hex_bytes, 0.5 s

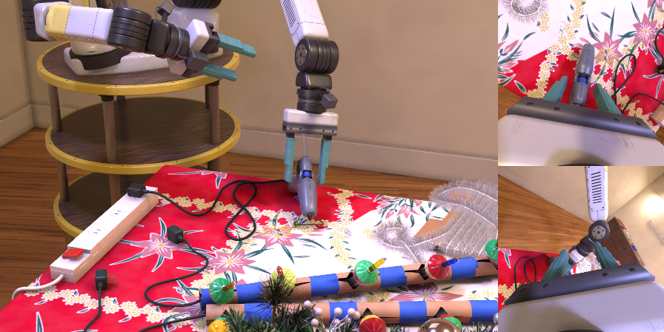R -25 493 1651, 78 40 48, 56 -78 -27, 60. L 113 747 1640, -10 96 -27, -98 -14 -12, 62. Camera 825, 0 40 92, 100 1 0

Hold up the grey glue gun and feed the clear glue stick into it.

80080080080080080073381980B45980D7FB803510
